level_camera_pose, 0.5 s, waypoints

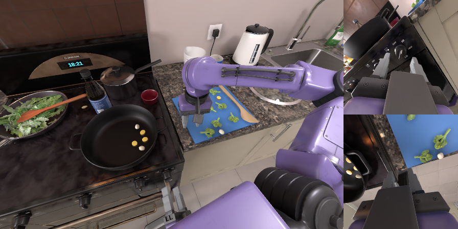R 70 427 320, -1 100 0, 99 1 14, 37. L -2 597 131, -28 0 96, 62 77 18, 56. Base. Head -26 50. Camera 1445, 0 77 64, 100 0 0
R517607330499600500599501514037 L500649283472500596562577518056 B500500500 E500500

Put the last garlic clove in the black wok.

R552620335499600500599501513037
